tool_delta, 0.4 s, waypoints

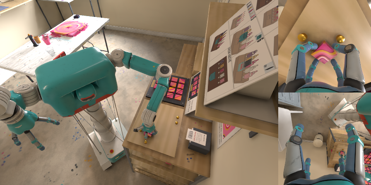R -421 513 237, 0 100 1, 83 -1 56, 126, tips 0 -73 123, 72 0 123, 0 72 123, -72 0 123. L 25 902 407, 0 100 1, -93 0 36, 54, tips 0 34 123, 33 0 123, 0 -33 123, -34 0 123. Base. Camera 1781, -3 76 64, 100 4 0

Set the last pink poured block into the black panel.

R500500500501500500500 L500500500500500499479t500494499i494500499m500506499r505500500 B499500500
